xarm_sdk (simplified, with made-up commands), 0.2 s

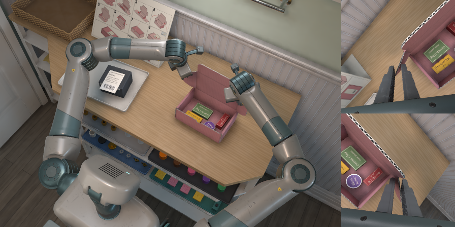R 718 -137 1051, 40 0 -92, 57 -78 25, 16. L 713 131 1059, 41 2 -91, -54 -80 -26, 16. Base. Camera -109 -291 2224, 45 27 -85, 54 -84 2
right.set_servo_cartesian([718.2, -137.3, 1051.1, 164.7, -18.2, 41.0])
right.set_gripper_position(105)
left.set_servo_cartesian([712.7, 131.1, 1059.3, -164.1, -18.3, -39.1])
left.set_gripper_position(106)
base.move(0.0, 0.0, 0.0)

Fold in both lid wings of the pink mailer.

right.set_servo_cartesian([712.0, -126.4, 1049.9, 169.4, -17.7, 31.0])
right.set_gripper_position(79)
left.set_servo_cartesian([707.8, 115.8, 1049.3, -169.7, -17.8, -29.4])
left.set_gripper_position(78)
base.move(0.2, -0.1, 0.0)
